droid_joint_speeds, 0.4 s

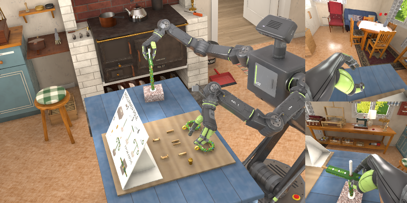R joints 64 71 -15 68 82 -86 21, 502 -549 269, 25 50 -83, 92 -38 4, 8, tips 15 31 124, 15 63 125, 7 45 63, -10 43 56, -22 42 51. L joints 82 17 -51 75 12 -109 121, 679 204 251, 68 -8 -73, -11 -99 2, 46, tips 15 -16 125, 24 -78 126, 6 -78 125, -10 -40 66, -21 -39 59. Torso joints 368. Base. Camera 1279 1166 1199, -34 -76 -55, -88 46 -9

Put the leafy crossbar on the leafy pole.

[0.00, 0.00, 0.00, 0.00, 0.00, 0.00, 0.00, 0.92, -0.002, -0.027, 0.007, -0.003, 0.027, 0.007, 0.000, 0.000, 0.000, 0.000, 0.000, 0.000, 0.000, 0.000, 0.000, 0.00, 0.00, 0.00, 0.00, 0.00, 0.00, 0.00, 0.52, 0.000, 0.000, 0.000, 0.000, 0.000, 0.000, 0.000, 0.000, 0.000, 0.000, 0.000, 0.000, 0.000, 0.000, 0.000, 0.000, 0.000, 0.000, 0.000]
